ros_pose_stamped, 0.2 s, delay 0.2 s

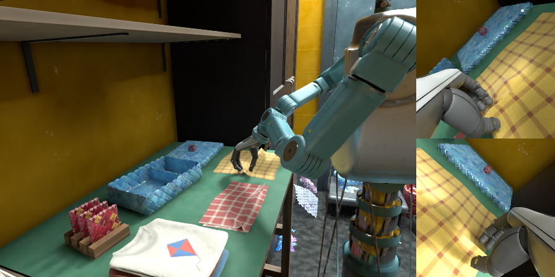R 435 -264 827, 0 0 -100, 100 -2 0, 25, tips 15 27 125, 21 67 126, 4 67 125. L 442 -30 825, 0 1 -100, -100 3 0, 25, tips 15 -27 124, 21 -67 126, 4 -67 125. Base. Camera 173 942 1258, 38 -88 -30, -92 -38 -5
right_pose: {position: {x: 0.4353, y: -0.2636, z: 0.8269}, orientation: {x: 0.715, y: 0.699, z: 0.000, w: 0.001}}
right_gripper: {position: 0.0253}
right_thumb: {thumb_x: 0.0150, thumb_y: 0.0267, thumb_z: 0.1247}
right_index: {index_x: 0.0214, index_y: 0.0673, index_z: 0.1255}
right_middle: {middle_x: 0.0039, middle_y: 0.0667, middle_z: 0.1251}
left_pose: {position: {x: 0.4425, y: -0.0302, z: 0.8245}, orientation: {x: -0.698, y: 0.716, z: 0.002, w: 0.003}}
left_gripper: {position: 0.0248}
left_thumb: {thumb_x: 0.0153, thumb_y: -0.0270, thumb_z: 0.1244}
left_index: {index_x: 0.0213, index_y: -0.0668, index_z: 0.1255}
left_middle: {middle_x: 0.0039, middle_y: -0.0670, middle_z: 0.1255}
base: {forward: 0.0000, left: 0.0000, turn_left: 0.000}

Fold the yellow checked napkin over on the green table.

right_pose: {position: {x: 0.4361, y: -0.2630, z: 0.8319}, orientation: {x: 0.715, y: 0.699, z: 0.000, w: 0.000}}
right_gripper: {position: 0.0261}
right_thumb: {thumb_x: 0.0155, thumb_y: 0.0263, thumb_z: 0.1246}
right_index: {index_x: 0.0212, index_y: 0.0674, index_z: 0.1258}
right_middle: {middle_x: 0.0039, middle_y: 0.0679, middle_z: 0.1251}
left_pose: {position: {x: 0.4425, y: -0.0304, z: 0.8307}, orientation: {x: -0.698, y: 0.717, z: 0.002, w: 0.002}}
left_gripper: {position: 0.0263}
left_thumb: {thumb_x: 0.0155, thumb_y: -0.0265, thumb_z: 0.1240}
left_index: {index_x: 0.0213, index_y: -0.0673, index_z: 0.1257}
left_middle: {middle_x: 0.0038, middle_y: -0.0680, middle_z: 0.1251}
